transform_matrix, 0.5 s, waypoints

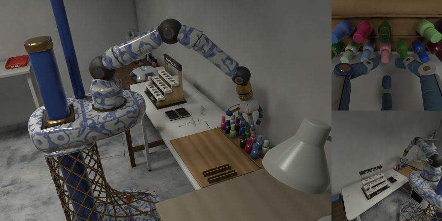R 626 -292 108, 27 0 -96, 48 87 13, 34, tips 0 -25 146, 22 13 146, -21 13 146. Base. Camera -36 -1220 778, 25 85 -46, 94 -32 -9
matrix: -0.833 0.484 0.268 0.626 0.502 0.865 -0.004 -0.292 -0.234 0.131 -0.963 0.108; gripper: 0.034; thumb: 0.000 -0.025 0.146; index: 0.022 0.013 0.146; middle: -0.021 0.013 0.146
base: 0.000 0.000 0.000

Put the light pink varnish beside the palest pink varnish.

matrix: -0.827 0.490 0.274 0.627 0.508 0.862 -0.008 -0.296 -0.240 0.133 -0.962 0.103
